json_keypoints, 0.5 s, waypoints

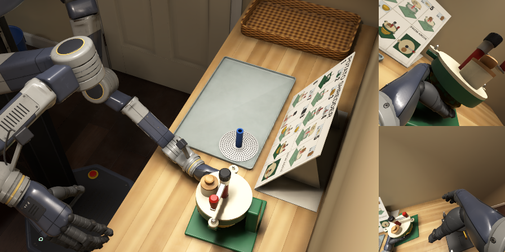R 525 -320 1219, 31 59 -74, 88 -47 0, 96, tips 15 -12 123, 21 106 124, 4 106 125, -13 107 122, -28 104 102. L 657 -2 860, 57 -80 -17, -82 -56 -11, 96, tips 15 14 121, 21 -94 126, 4 -108 125, -13 -101 122, -27 -97 106. Base. Camera 917 -597 1997, -33 55 -77, 87 48 -3
{"right": {"points": [487.0, -390.8, 1308.5, 473.5, -292.7, 1219.3, 575.9, -347.1, 1219.4], "thumb": [14.9, -12.0, 123.1], "index": [21.1, 105.7, 124.2], "middle": [4.0, 106.3, 125.3], "ring": [-12.5, 106.7, 121.6], "little": [-28.1, 104.4, 102.2]}, "left": {"points": [588.5, 93.9, 880.7, 609.5, -35.0, 853.9, 704.7, 30.2, 866.1], "thumb": [14.9, 14.0, 121.5], "index": [21.5, -93.6, 126.4], "middle": [4.1, -108.3, 124.5], "ring": [-12.7, -101.4, 122.1], "little": [-27.4, -96.7, 106.2]}, "base": [0.0, 0.0, 0.000]}

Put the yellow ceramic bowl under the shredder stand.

{"right": {"points": [487.1, -390.8, 1308.4, 473.7, -292.7, 1219.2, 576.1, -347.2, 1219.3]}, "left": {"points": [588.5, 94.5, 880.7, 610.5, -35.9, 864.2, 705.1, 30.1, 876.2], "thumb": [14.3, 20.0, 117.9], "index": [22.0, -97.9, 126.4], "middle": [3.6, -113.9, 121.1], "ring": [-13.0, -107.7, 121.0], "little": [-27.4, -101.4, 103.9]}, "base": [0.0, -0.1, 0.000]}
